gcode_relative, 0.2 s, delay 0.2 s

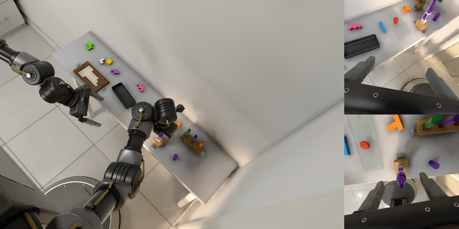R 563 -134 128, 0 0 -100, 9 -100 0, 76. L 441 111 156, 44 -47 -77, -73 -68 0, 110. Base. Camera 226 -341 1129, 39 21 -90, 66 -74 12

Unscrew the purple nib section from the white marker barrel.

T1 G91 G1 X0.1 Y0.4 Z-6.7 A0.0 B0.0 C0.0 S47.0
